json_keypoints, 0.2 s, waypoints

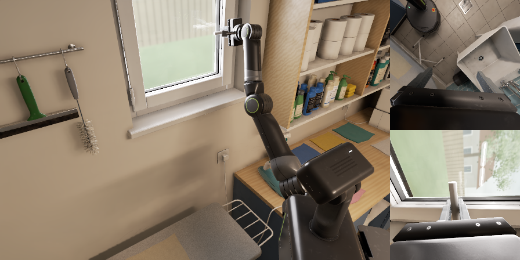R 455 -721 1764, 65 -75 -15, 10 -11 99, 16. L 396 563 1378, 0 0 -100, 0 100 0, 110. Camera 301 552 2037, 20 -82 -54, -98 -22 -3
{"right": {"points": [377.7, -630.8, 1781.6, 453.4, -718.6, 1745.7, 457.2, -722.6, 1781.7]}, "left": {"points": [396.5, 562.9, 1498.2, 396.3, 627.8, 1378.2, 396.2, 497.8, 1378.3]}}

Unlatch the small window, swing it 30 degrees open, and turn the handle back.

{"right": {"points": [373.8, -624.4, 1785.3, 448.4, -715.7, 1760.3, 450.1, -717.4, 1780.4]}, "left": {"points": [395.8, 562.1, 1498.5, 395.7, 627.0, 1378.4, 395.6, 497.0, 1378.6]}}
